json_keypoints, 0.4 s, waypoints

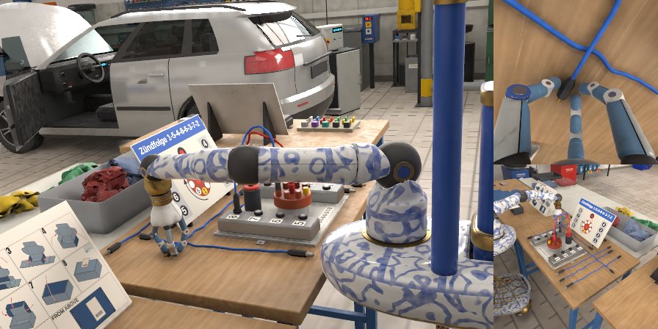R 668 43 837, -7 -7 -100, -100 1 6, 25, tips 0 -34 146, 12 7 146, -12 7 146. Base. Camera -135 1179 1496, 42 -86 -30, -91 -41 -9
{"arm": {"points": [675.4, 50.7, 956.0, 690.0, 42.2, 835.1, 645.0, 42.8, 838.0], "thumb": [0.0, -34.4, 146.1], "index": [11.7, 6.9, 146.4], "middle": [-11.7, 7.0, 146.5]}, "base": [0.0, 0.0, 0.000]}

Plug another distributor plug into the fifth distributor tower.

{"arm": {"points": [675.3, 49.6, 949.1, 689.5, 42.0, 828.0, 643.8, 42.3, 831.3], "thumb": [0.0, -37.8, 147.7], "index": [11.3, 6.9, 146.2], "middle": [-11.6, 7.1, 146.4]}, "base": [0.1, -0.1, 0.000]}
